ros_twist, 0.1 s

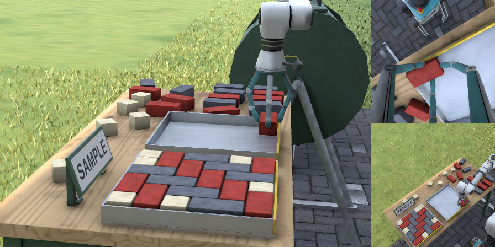R 424 -135 53, -1 -6 -100, 92 40 -4, 49, tips 0 -33 198, 24 13 198, -29 16 199. Base. Camera 602 1532 518, 3 -96 -28, -100 -4 2

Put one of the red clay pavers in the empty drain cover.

twist: {linear: {x: 0.000, y: 0.001, z: -0.013}, angular: {x: 0.05, y: -0.01, z: 0.00}}
gripper: {position: 0.035}
thumb: {thumb_x: 0.005, thumb_y: -0.090, thumb_z: 0.030}
index: {index_x: 0.060, index_y: 0.040, index_z: 0.020}
middle: {middle_x: -0.104, middle_y: 0.095, middle_z: 0.055}
cmd_vel: {linear: {x: 0.000, y: 0.000}, angular: {z: 0.00}}
